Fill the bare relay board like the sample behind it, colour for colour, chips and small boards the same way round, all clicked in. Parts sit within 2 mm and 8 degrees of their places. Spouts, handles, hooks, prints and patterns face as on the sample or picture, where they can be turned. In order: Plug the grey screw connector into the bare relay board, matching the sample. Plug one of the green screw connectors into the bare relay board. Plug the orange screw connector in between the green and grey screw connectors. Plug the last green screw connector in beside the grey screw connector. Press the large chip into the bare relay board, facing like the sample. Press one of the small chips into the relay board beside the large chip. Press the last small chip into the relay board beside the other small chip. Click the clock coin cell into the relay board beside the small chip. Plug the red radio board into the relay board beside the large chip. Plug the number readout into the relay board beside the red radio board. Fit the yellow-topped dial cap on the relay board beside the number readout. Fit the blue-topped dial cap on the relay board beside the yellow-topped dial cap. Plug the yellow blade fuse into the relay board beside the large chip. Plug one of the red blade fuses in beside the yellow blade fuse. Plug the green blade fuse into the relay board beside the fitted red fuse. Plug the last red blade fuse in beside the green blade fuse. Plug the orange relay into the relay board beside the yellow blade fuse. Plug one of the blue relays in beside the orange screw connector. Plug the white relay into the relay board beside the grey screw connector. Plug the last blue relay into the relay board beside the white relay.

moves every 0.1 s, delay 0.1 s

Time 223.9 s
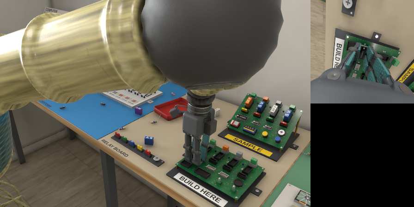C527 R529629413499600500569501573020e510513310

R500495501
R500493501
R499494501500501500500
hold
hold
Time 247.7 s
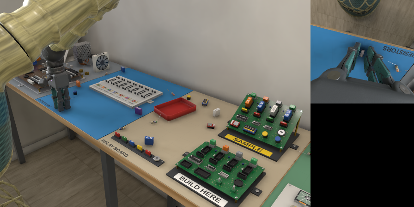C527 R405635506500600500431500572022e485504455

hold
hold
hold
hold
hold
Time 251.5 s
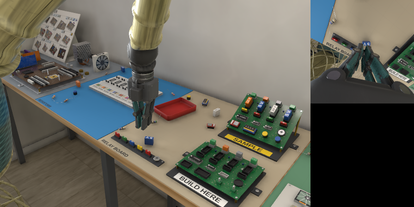C527 R496615435499600501577501436007e500471352

R536499474500533499500e493495479
R536498474500532499500e492495482
R535499474499532499500e492496485
R535500474499533499500e493497488
R535501474499533500500e494497491
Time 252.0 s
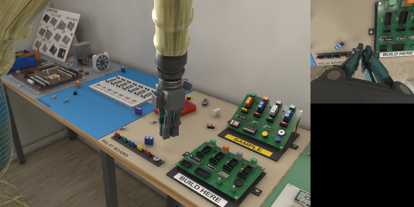C527 R513615422500600501531501405007e497470340

R535502474499532500500e495497494
R535504474499532499500e497498496
R535503475500532499500
R534503475500532499500
R533505475499531499500e500499502
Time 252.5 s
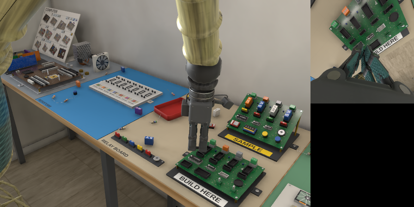C527 R533617407500600501469501405007e495469337

R530507478499529500500
R523510482500522500500
R516512488500515499500
R509513493500509499500
R503511498e507505506
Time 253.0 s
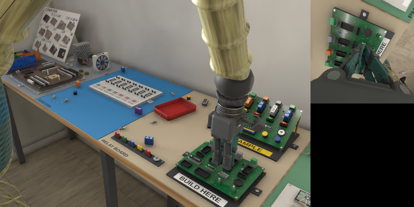C527 R546623397500600500432500427007e498472339

R501507500500501500500e504504503
R500503500e502502502
R499501500e501501500
hold
hold
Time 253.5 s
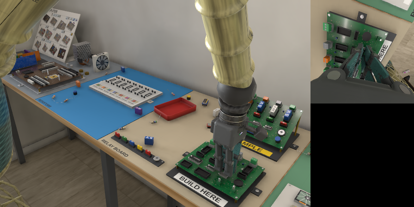C527 R546625396500600500431500428007e499473340

hold
R500502501
R499504501
R499504501
R499503501
R499503500e502502501
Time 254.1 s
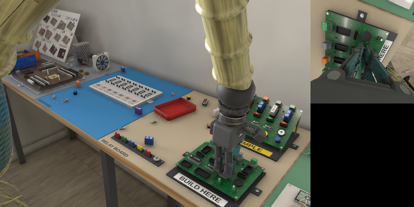C527 R546627397500600500431500428007e500473341

R499504500e502502501
Re501501501
R498501500
R499500499
R501500499
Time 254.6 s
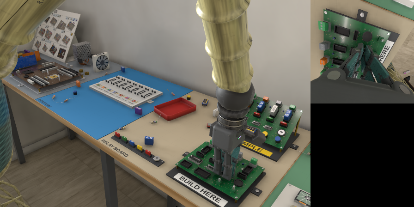C527 R546629397500600500431500428007e501474342

R501500500
R500501502
R499502502499498499500e501502501
R499503500500497499500e501502498
hold
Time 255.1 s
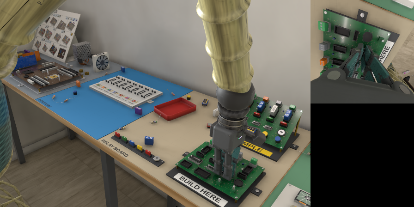C527 R546629397500600500432500427007e501475341

hold
hold
R500500500
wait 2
R500500501
R500500501500500500510
R500500501500500500505
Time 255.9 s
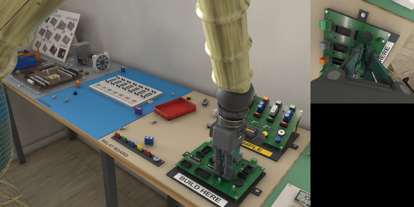C527 R546629397500600500433500426008e501475341

hold
hold
hold
hold
hold
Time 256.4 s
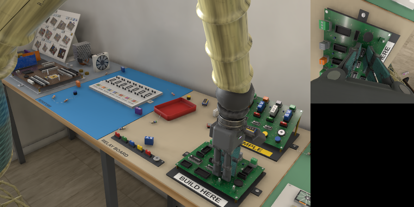C527 R546629397500600500433500426012e501475341

hold
R499499500
R499494500500502500500
R499491500
R499493500500501500500
hold
